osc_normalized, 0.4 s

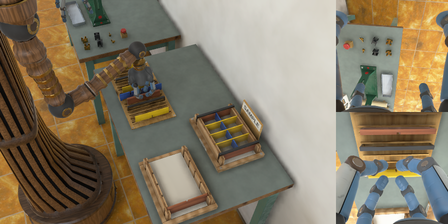R 526 -86 137, 5 1 -100, 72 -70 3, 28, tips 0 -24 179, 24 0 179, 0 24 178, -24 0 179. L 324 559 281, 8 -1 -100, -65 -76 -4, 195, tips 0 110 179, 110 0 179, 0 -110 179, -110 0 179. Base. Camera 183 -1350 1487, 23 61 -76, 94 -35 0

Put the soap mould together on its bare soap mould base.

[-0.010, 0.358, -0.194, -0.022, 0.061, 0.004, 0.71, 0.000, 0.000, 0.000, 0.000, 0.000, 0.000, 0.000, 0.000, 0.000, 0.000, 0.000, 0.000, -0.002, 0.001, 0.000, 0.000, 0.000, 0.000, -1.00, 0.000, 0.000, 0.000, 0.000, 0.000, 0.000, 0.000, 0.000, 0.000, 0.000, 0.000, 0.000, 0.000, 0.000, 0.000]
